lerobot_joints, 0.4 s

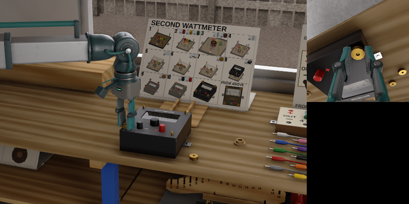R joints -28 88 179 179 0 -88 145, 775 381 87, 0 0 -100, -89 46 0, 23. Torso joints 607. Base. Camera 1167 -916 702, -22 90 -38, 97 24 1
{"j1.pos": -27.8, "j2.pos": 88.4, "j3.pos": 179.4, "j4.pos": 179.4, "j5.pos": -0.1, "j6.pos": -88.3, "j7.pos": 145.4, "grip.pos": 24, "t1.pos": 607.1, "forward.pos": 0.0, "left.pos": 0.0, "turn_left.pos": 0.0}

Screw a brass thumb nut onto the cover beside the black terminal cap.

{"j1.pos": -27.8, "j2.pos": 88.3, "j3.pos": 179.4, "j4.pos": 179.4, "j5.pos": -0.2, "j6.pos": -88.3, "j7.pos": 149.4, "grip.pos": 40, "t1.pos": 607.1, "forward.pos": 0.0, "left.pos": 0.0, "turn_left.pos": 0.0}
